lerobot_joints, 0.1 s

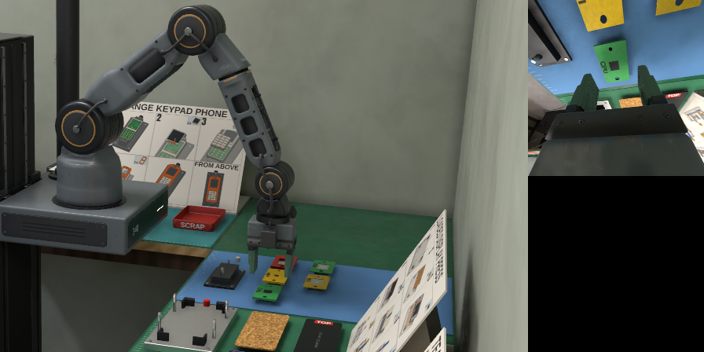R joints 4 40 114 0 25 -93, 468 -26 67, 1 0 -100, 100 -1 1, 63. Torso joints 567. Base. Camera 742 -1734 692, -17 96 -24, 98 18 5
{"j1.pos": 3.6, "j2.pos": 40.4, "j3.pos": 114.3, "j4.pos": 0.1, "j5.pos": 24.7, "j6.pos": -93.1, "grip.pos": 67, "t1.pos": 567.5, "forward.pos": 0.0, "left.pos": 0.0, "turn_left.pos": 0.0}

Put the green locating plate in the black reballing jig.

{"j1.pos": 3.6, "j2.pos": 41.5, "j3.pos": 113.9, "j4.pos": 0.1, "j5.pos": 24.0, "j6.pos": -93.1, "grip.pos": 67, "t1.pos": 567.5, "forward.pos": 0.1, "left.pos": 0.0, "turn_left.pos": 0.0}
